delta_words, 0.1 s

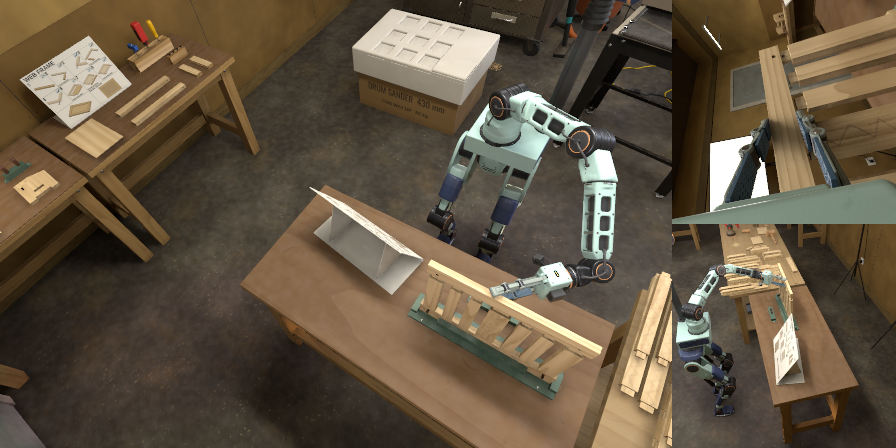R 323 1021 417, -98 0 -21, 0 100 0, 44. Base. Camera 1353, -9 83 55, 99 11 0

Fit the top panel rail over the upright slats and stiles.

R down 2 tipaway 0 close 10 B500500500
